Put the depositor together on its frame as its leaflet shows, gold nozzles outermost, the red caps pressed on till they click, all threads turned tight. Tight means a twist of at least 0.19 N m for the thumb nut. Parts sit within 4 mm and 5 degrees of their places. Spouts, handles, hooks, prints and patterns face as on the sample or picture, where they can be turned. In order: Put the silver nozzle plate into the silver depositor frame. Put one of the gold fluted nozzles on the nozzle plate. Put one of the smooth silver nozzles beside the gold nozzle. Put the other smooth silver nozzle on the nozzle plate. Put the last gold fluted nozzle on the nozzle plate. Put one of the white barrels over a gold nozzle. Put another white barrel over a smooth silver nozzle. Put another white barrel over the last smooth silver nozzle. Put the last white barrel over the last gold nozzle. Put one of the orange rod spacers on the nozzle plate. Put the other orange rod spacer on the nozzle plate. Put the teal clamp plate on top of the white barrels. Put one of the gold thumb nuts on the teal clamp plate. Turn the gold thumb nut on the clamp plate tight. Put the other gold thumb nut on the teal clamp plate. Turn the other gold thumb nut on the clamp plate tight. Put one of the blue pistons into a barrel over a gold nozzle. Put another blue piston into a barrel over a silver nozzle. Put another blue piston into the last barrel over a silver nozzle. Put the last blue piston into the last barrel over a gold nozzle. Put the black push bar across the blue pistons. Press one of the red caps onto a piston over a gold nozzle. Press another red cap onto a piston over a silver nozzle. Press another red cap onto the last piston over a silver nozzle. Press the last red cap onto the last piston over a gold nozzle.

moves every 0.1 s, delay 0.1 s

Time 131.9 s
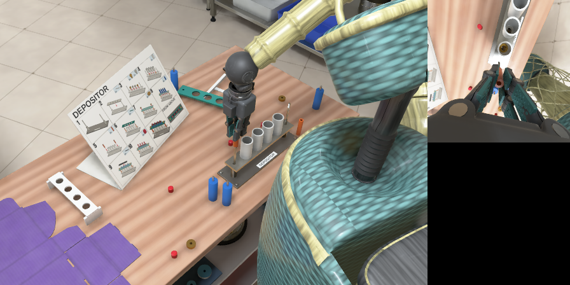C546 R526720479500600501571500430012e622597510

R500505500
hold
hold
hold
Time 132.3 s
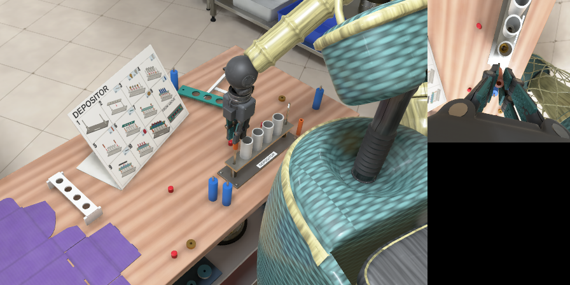C546 R526722479500600501571500430012e621597510

R500507499
R500516499
R499524500e487511506
R499527501e486514508
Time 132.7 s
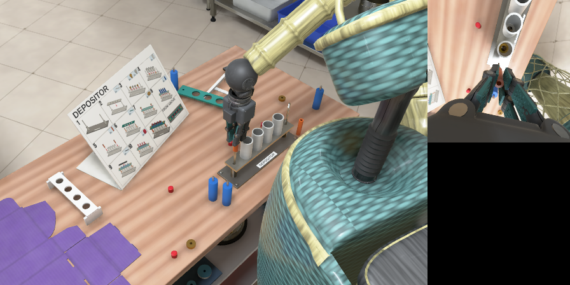C546 R526727479500600501571500430011e618600512

R500528500e485514507
R500525499e486512506
R500519499e489509504
R500511500e494506503
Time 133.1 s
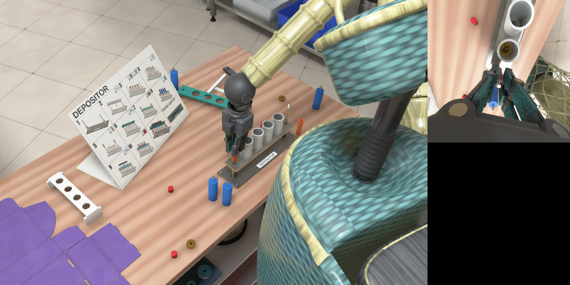C546 R526738479500600501571500430012e612605515

R500505500
hold
hold
hold
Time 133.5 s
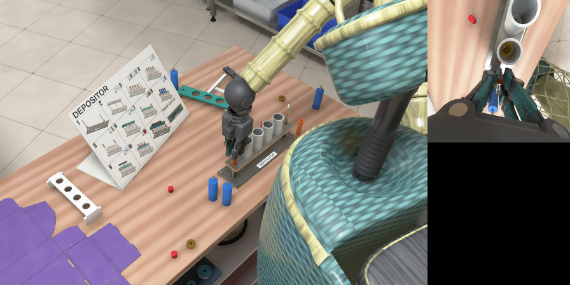C546 R526740479500600501571500430011e612606515

R500500500500500500519
hold
hold
hold
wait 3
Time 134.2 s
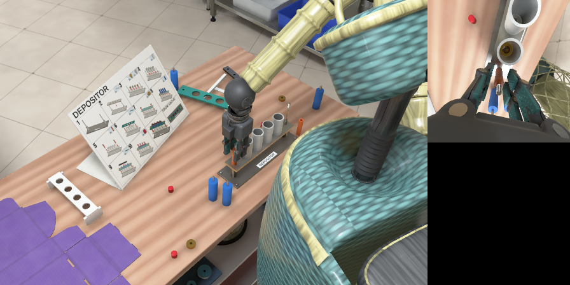C546 R526740479500600501571500430031e612606515

hold
R500490499
R500481500500500500504
R504477503
